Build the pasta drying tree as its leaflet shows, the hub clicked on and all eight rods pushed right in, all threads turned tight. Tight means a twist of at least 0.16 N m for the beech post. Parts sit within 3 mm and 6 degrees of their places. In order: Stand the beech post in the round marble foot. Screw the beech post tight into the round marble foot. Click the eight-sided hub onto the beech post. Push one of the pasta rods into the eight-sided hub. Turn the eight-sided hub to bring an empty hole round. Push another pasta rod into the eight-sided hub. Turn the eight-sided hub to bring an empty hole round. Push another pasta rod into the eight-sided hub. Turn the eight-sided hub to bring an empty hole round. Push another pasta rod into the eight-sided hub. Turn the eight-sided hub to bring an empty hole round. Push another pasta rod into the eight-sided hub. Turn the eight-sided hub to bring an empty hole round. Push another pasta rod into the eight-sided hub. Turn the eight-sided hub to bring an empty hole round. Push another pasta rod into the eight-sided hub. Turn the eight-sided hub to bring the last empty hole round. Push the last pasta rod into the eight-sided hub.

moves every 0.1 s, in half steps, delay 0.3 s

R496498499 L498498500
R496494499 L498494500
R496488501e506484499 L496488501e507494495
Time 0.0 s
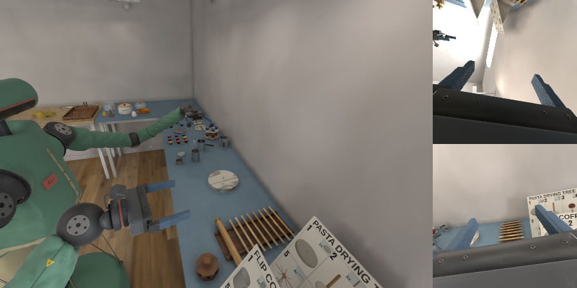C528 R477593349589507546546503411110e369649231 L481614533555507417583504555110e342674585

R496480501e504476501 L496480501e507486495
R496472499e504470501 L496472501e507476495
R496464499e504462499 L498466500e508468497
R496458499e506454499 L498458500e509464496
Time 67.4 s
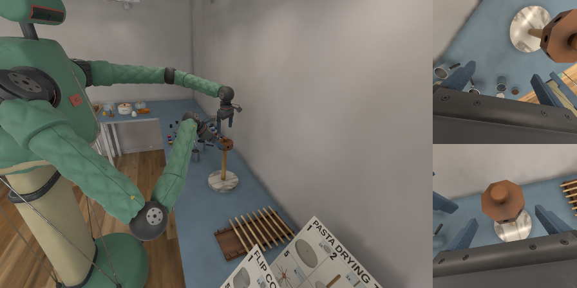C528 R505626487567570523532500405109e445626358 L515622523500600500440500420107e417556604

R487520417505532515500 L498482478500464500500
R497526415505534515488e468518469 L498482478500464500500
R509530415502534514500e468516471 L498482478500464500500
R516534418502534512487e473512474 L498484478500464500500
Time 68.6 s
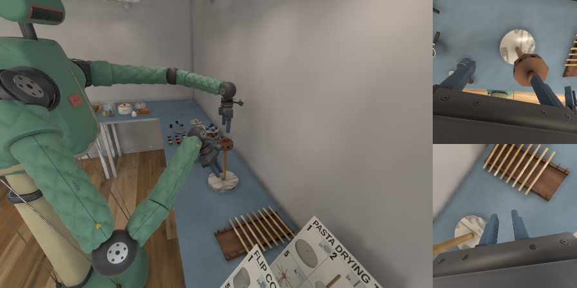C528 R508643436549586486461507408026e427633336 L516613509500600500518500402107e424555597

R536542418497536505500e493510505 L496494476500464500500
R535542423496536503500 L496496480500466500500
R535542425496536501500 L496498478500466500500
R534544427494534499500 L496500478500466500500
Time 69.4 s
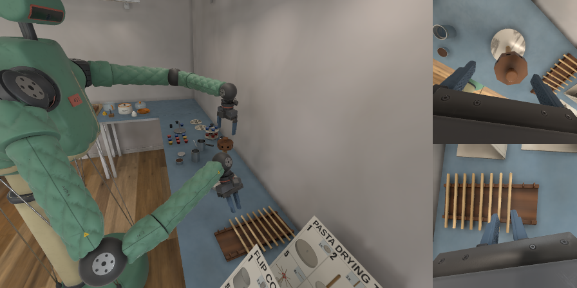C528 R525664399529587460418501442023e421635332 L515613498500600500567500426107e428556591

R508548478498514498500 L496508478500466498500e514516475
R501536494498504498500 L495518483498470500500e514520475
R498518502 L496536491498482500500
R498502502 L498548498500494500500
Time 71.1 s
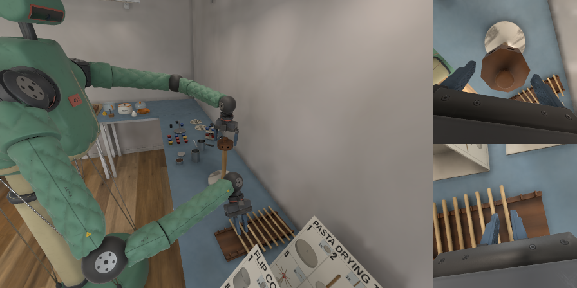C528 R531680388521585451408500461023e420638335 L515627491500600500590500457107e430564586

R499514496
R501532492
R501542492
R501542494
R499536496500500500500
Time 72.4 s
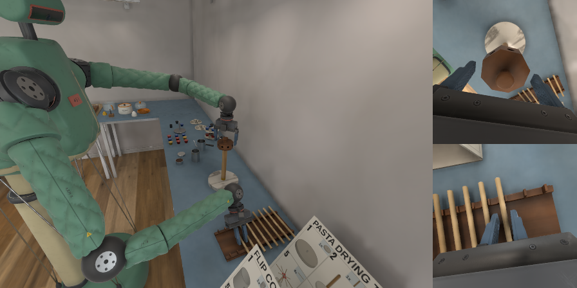C528 R532694385520585451408500462023e418641337 L515627491500600500590500457107e430564586

hold
hold
R498478500
R496458503
R487440517502492502500
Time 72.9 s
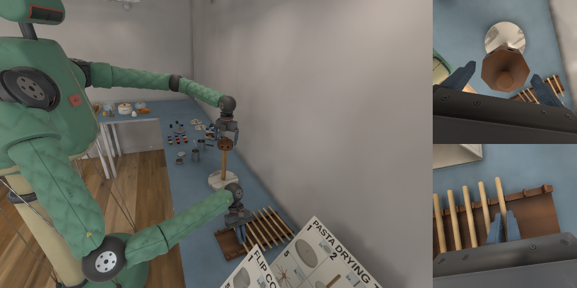C528 R532694386520585451408500462008e418641337 L515627491500600500590500457107e430564586

R476434535503482504500
R462432551505472505500
R453438565505468507500e502498498
R448444572505466507500e503502504
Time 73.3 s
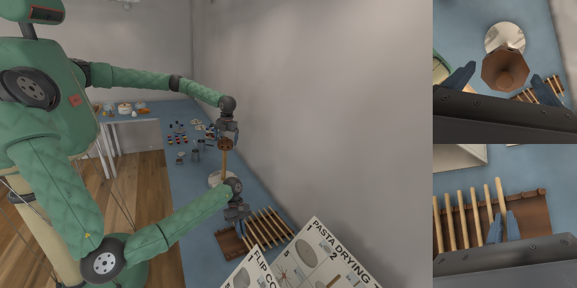C528 R530684388522585453410500457008e419639335 L515627491500600500590500457107e430564586

R447448577507466507500
R445448579507464505500
R445450579505464503500
R445452579503466504500
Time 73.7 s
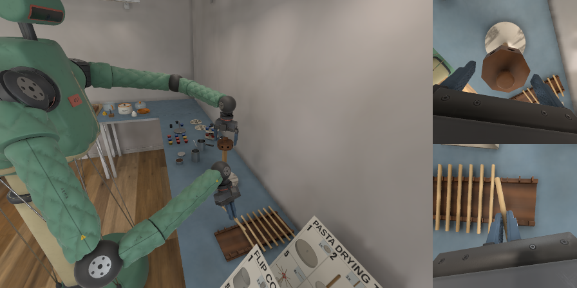C528 R520672402528588463423498436008e418638332 L515627491500600500590500457107e430565586

R445452579504466501500
R443454581504466501500e512504522
R442452584504464501500e515504528
R442452584502464500500e521502529
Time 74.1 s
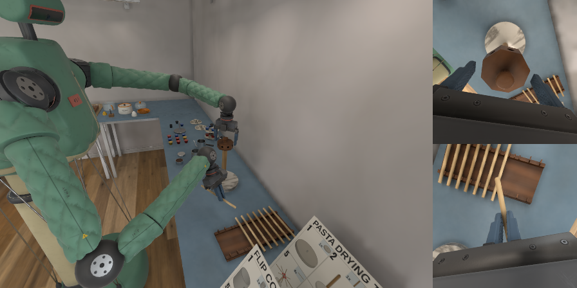C528 R508661419535590474443499418008e419637331 L515627491500600500590500457107e430565586

R445452579502464498500e523500528
R445454581501464496500
R447452580501464496500 L498496500500500498460
R447454580501464496500 L498498502500500498460
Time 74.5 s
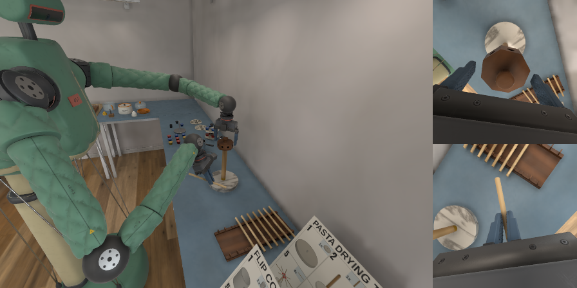C528 R496651437540590487467501406008e421637335 L515627491500600500590500457107e430564586

R451456578501466496500 L496498503500500500460
R455458577501466494500e528498544 L496496501500500500460
R459458576499464492500e528496544 L496496501500500500490
R468462571498466490500e531490539 L496496501500500500490
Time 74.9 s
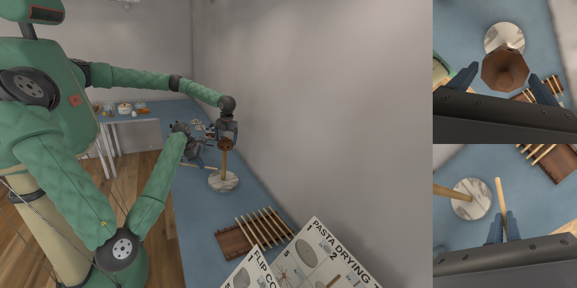C528 R484642455546589499494502400008e427636341 L515627491500600500590500457086e430565586

R480462569500466490500e533488537 L496496501500500500490
R502472557501472494500 L496500501
R521480547499480496500 L496502501
R532488531499488496500
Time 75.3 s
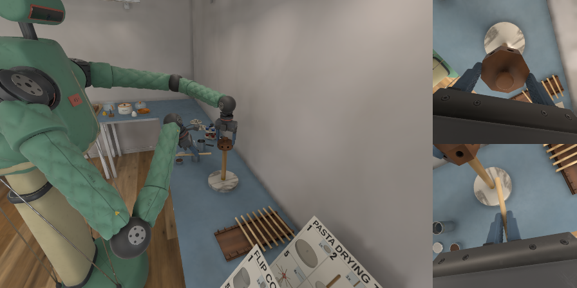C528 R477633471550586511520501402008e433635349 L515627491501600500590500457084e430564586

R534494518
R520498509
hold
hold
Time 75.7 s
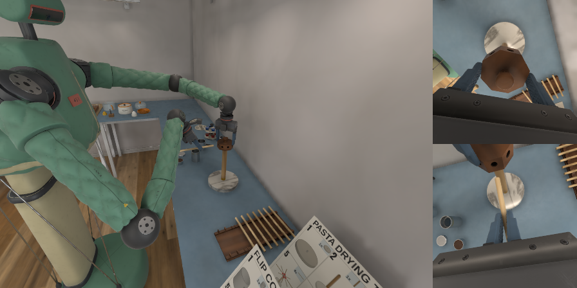C528 R482630480551584517533499406008e439632355 L515627491501600500590500457084e430565586

hold
hold
hold
hold
hold
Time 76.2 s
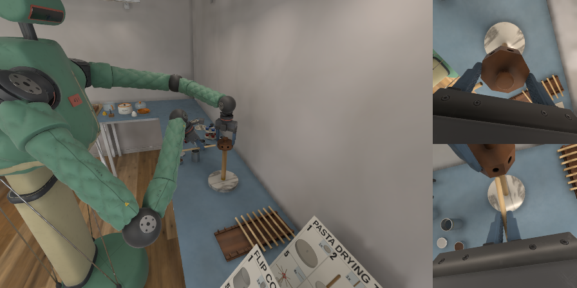C528 R484630480551584518533500406008e440631356 L515627491501600500590500457084e430565586

R496498499
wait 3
R505496505
R512496508500502500500
R514496508
R511496506
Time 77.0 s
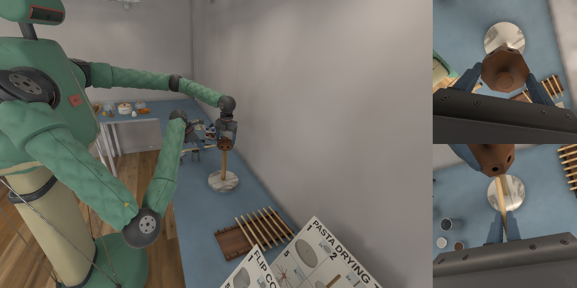C528 R484630480551584518533500406008e440631355 L515627491501600500590500457084e430565586

R509496505
R507498505
R507498505
R507496505
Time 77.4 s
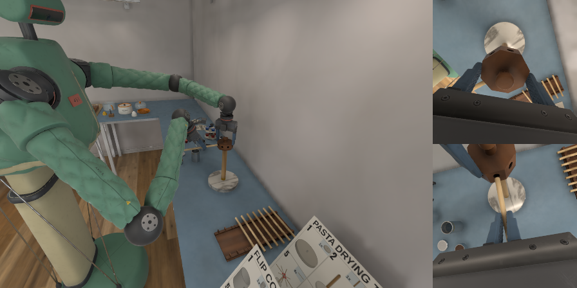C528 R487630482551584517532500405008e441630357 L515627491501600500590500457084e430565586

R515496505
R524498508
R530498511e502500512
R533500512503502495500e502502512 L493504497
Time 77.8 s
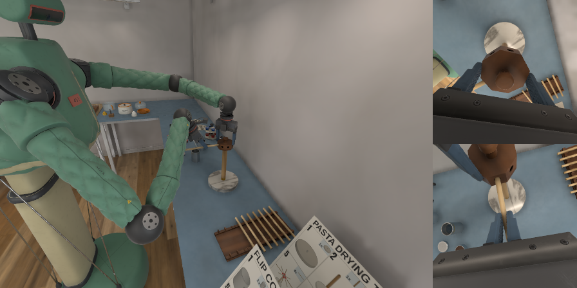C528 R488630482551585517532500405008e442630358 L515627491500600500590500457084e430565586

R533502512503502493500e503500508
R520500509503500493500
R511498506
hold
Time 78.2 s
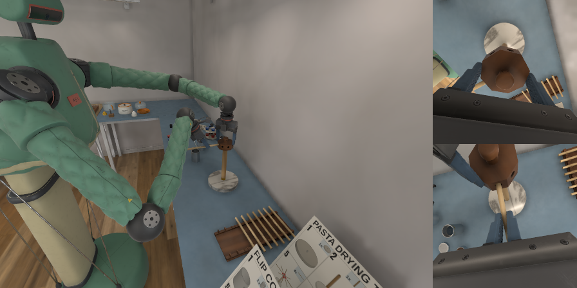C528 R492630483550585517532500405009e442630360 L515627491501600501590500457084e430564585

hold
hold
R503498504500500498514
hold
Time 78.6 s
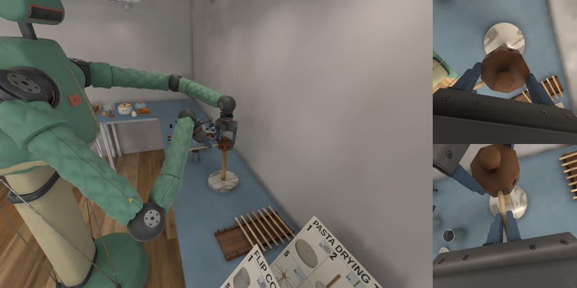C528 R494630484552584518532500405008e443630360 L515627491501600501590500457084e430564585

hold
hold
R493486497
R487468494
R485454484500504500500 L496498501
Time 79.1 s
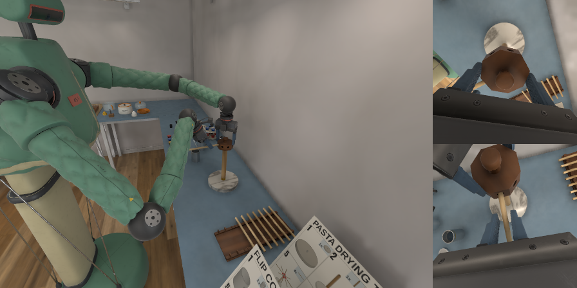C528 R495630485552583517532500405022e443630360 L515627491501600501590500457084e430564585

R486448468500510502500 L496492501
R498452443501518506500 L496488501498502500500
R514462418501528508500e495494470 L496488501498506500500
R524474404502532510500e487498464 L496488501500512500500
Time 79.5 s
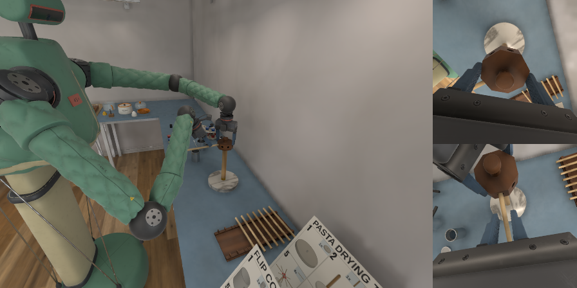C528 R493625483553583517531500405022e444628360 L515627491501600501590499457084e430564586

R530484397500534510500e490488453 L496488501500520500500
R534490394500536510500e504454430 L498488500500528500500
R534494396499536508500e516420410 L498488500500532500500
R537500400499536504500e514412410 L498488498500532500500
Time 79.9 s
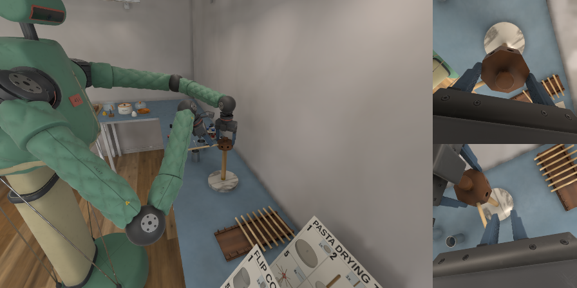C528 R496617467550586509512503401022e443626353 L515627491501600500589499454084e430565586

R537508402499536504500e500444433 L496488501500532500500
R538516406499536504500 L494488503500532500500
R539528410499536504500 L497488505500534500500e508496488
R538538418499536504500 L498488502500532500500e510494486
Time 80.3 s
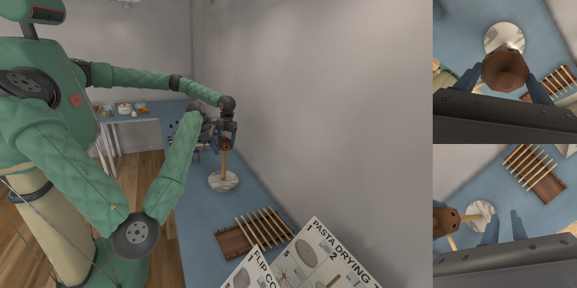C528 R505617443546589495485503401022e444612334 L515627491501600500577499437084e430564586

R541548420498536500500 L496488503500532500500e510496486
R542560426496536499500 L496488501500532500500e510498486
R539564434496536499500 L496488501500532500500e510498486
R538570440496534499500 L496488501500532500500
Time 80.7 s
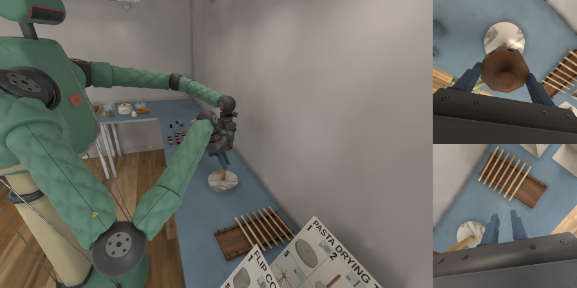C528 R514623423539590483458501409022e439609323 L515627491501600500560499420084e430562586

R537574445495534497500 L496488503500532500500
R536580451495534497500 L496488503500532500500
R535584455495534495500 L496488503502532500500
R533586460493534493500 L498488502502532500500
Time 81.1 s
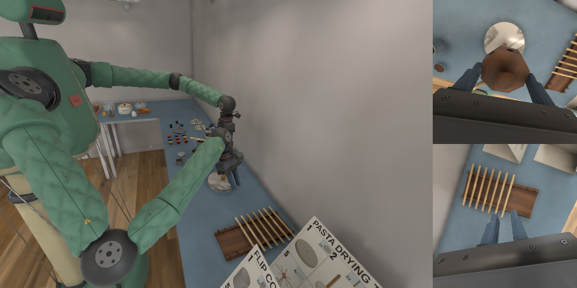C528 R524638407533590471435499424022e435612321 L515627491500600500540499408084e430561587

R532588464493532493500 L496488503502532500500
R527588471493530495500 L496488503502530500500e510494486
R520582478495526495500 L496488503500526500500e510496486
R512566488497516494500 L496488503500520500500e510498486
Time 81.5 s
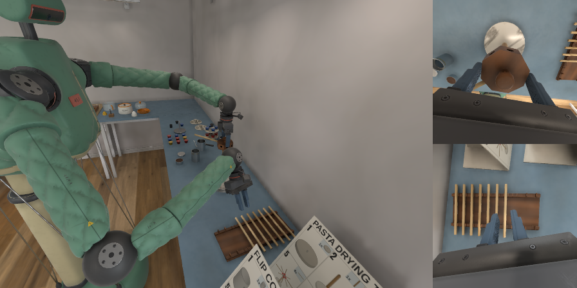C528 R533657396526587459417499444022e433618324 L515627491500600499517499401084e430561587

R503552495497508496500 L496488501500516500500
R500528500
R499508504
R496498503
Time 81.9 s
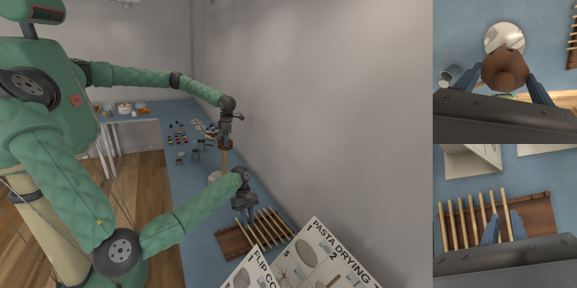C528 R538676391520585451408500461022e433624331 L515627491500600500498500400084e430560587

hold
hold
hold
hold
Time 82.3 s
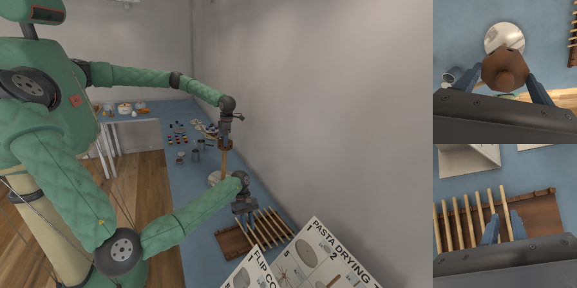C528 R538680391520585451408500462022e433625332 L515627491500600500495500400084e430560587

R498494502
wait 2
R496496501
hold
R498498500 L496488501500504500500
R499514496 L496488501500506500500
R501530492502500500500 L496488501500510500500
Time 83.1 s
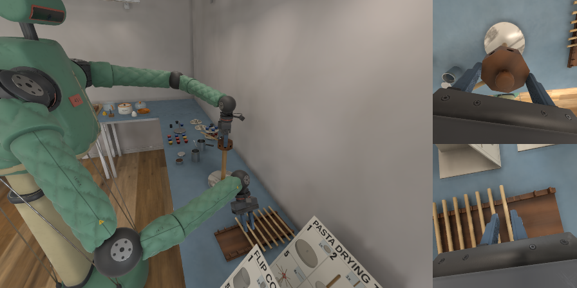C528 R538680391521585451408500462022e433625332 L515627491500600500495500400084e430560587

R501540492 L496488503500516500500
R501540494500500500500 L496488503500520500500
R499538496 L496488503500524500500
R498530498500500500477 L496488501500528500500
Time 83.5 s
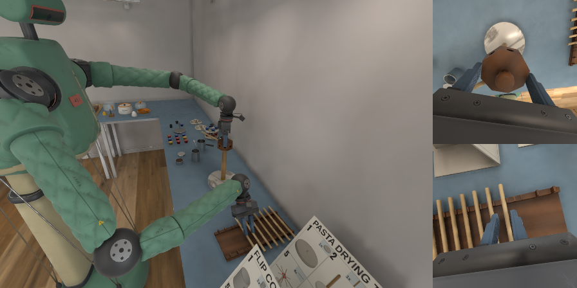C528 R539685389520585451408500462022e432626332 L515627491500600500491500400084e430560587

R496516501 L498488500502530500500
L496488501502528500500
L496488503500526500500
L496488503500522500500
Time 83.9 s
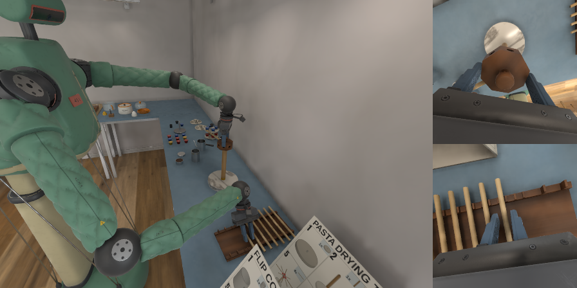C528 R539694389520585451408500462022e431628334 L515627491500600500473500404084e430560587

L496488503500516500500
L496488501502512500523
hold
hold
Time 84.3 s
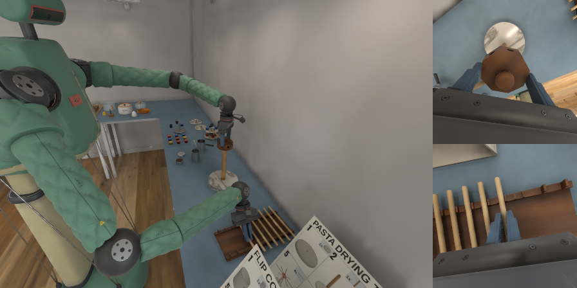C528 R539694389520585451408500462008e431629334 L515627491500600499458500409084e430560587

L496500503
Le508506486
hold
hold
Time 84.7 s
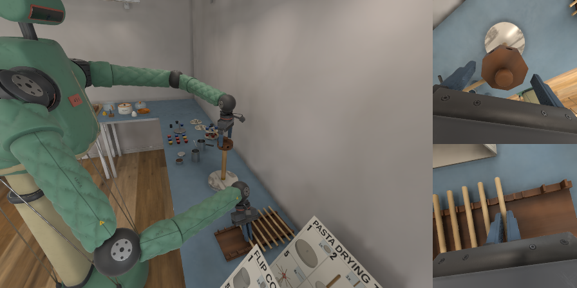C528 R539694389520585451408500462008e431628334 L515625491500600500454500411107e431559586

hold
hold
hold
hold
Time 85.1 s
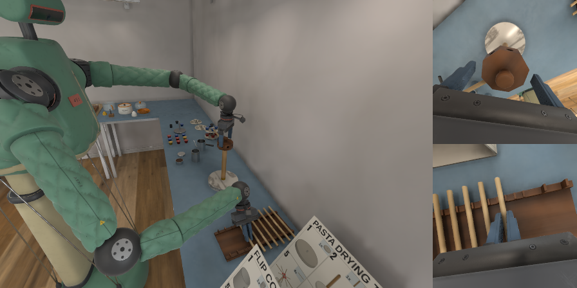C528 R539694389520585451408500462008e431629335 L515626491500600500454500411107e431558586

R498476502
R495454505500498500500
R483438521502490502500
R469434542503480504500
R456432561505472505500
R448440572505468507500 L496496503498494498500
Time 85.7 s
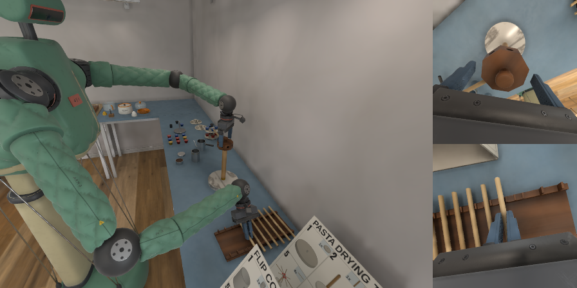C528 R539689389521585452408500461008e431627333 L515626491500600500454500411107e431558586

R441444582505466507500 L498496502498464498500
R442448584505466507500 L498496502500434500500e508508486
R442450584505468505500 L498496500500420500500
R440450586505468503500 L498496500500416500500
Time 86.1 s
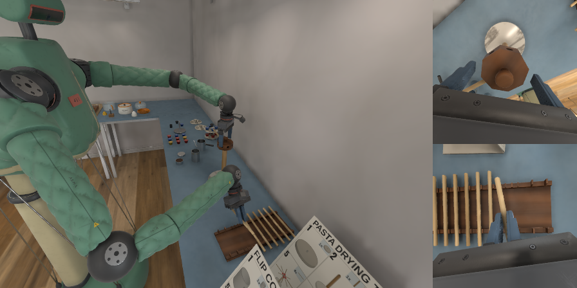C528 R530676401526587459417499444008e431625329 L515626491500600500456500410107e431559587

R440452584504468501500 L496498501500418500500e506516487
R440452584504466501500 L496498503500418500500
R438452584504466501500 L496498501498416500500
R440452584502468502500 L496498501498416500500e504516489
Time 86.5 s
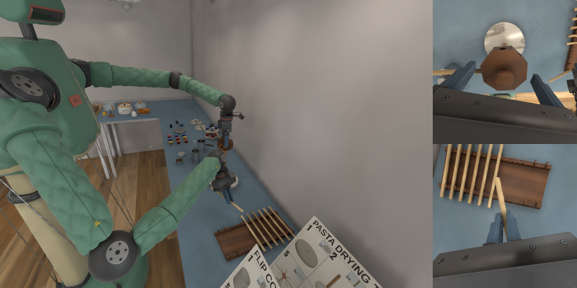C528 R518665419532590470434498425008e432624329 L515626491500600500511500401107e431560586

R441452582502468500500 L498496502500420500500
R441450582502468500500e521504539 L498496502500424500500
R437448582502466498500e522504541 L496500501500452500500
R439448580501466496500e525500540 L496502503500486500460
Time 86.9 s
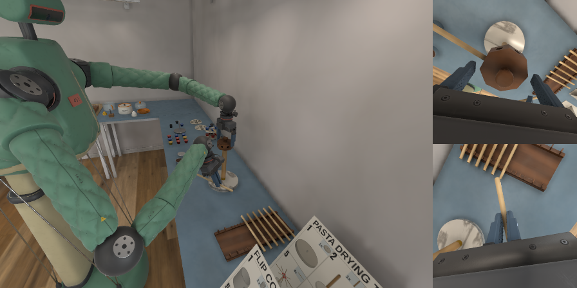C528 R504655438538591481455500411008e434624333 L515626491500600500568500427107e430562586

R441448580501466496500e528496542 L496500501500498500460
R441450578501464496500e528494544 L496498501500500498460
R448450572499464494500e528492542 L496498501500500498460
R455456567499464492500 L498498502500500500490
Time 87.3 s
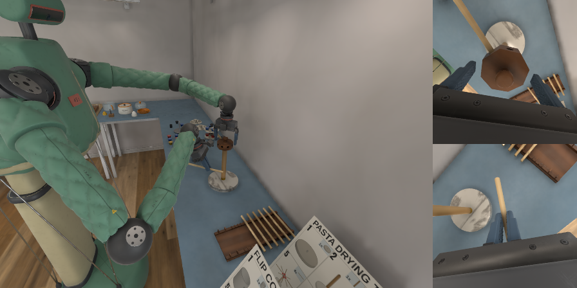C528 R492644455543590493480502402008e439624340 L515627491500600500590500456107e430564586

R462460562501464492500 L498498500500502500490
R474470547501466492500 L498498500500500498490
R494480534499470492500 L498500500
R512488522499476494500 L498504500
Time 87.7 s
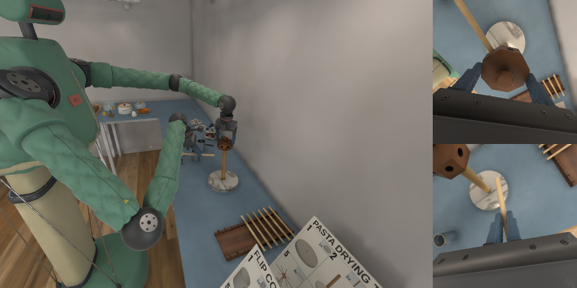C528 R480634471548588505507502400008e445622349 L515627491500600500590500456084e430564586

R527494515499486496500
R531496513
R520498509
R507498503502500500500
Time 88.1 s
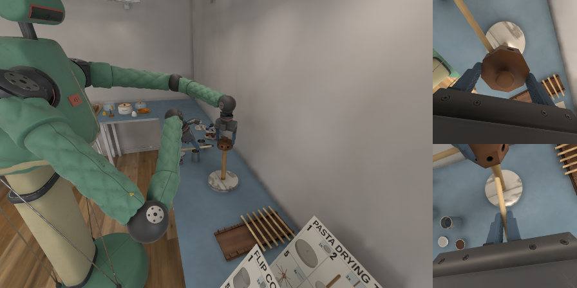C528 R479630479551585516530500405008e449618350 L515627491500600500590500456084e430564586

hold
R496496501
hold
hold
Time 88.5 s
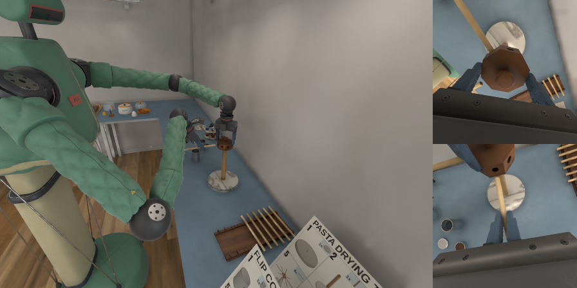C528 R484630481551584517532500405008e450616351 L515627491500600500590500456084e430564586

R498498500
R498500500
hold
hold
hold
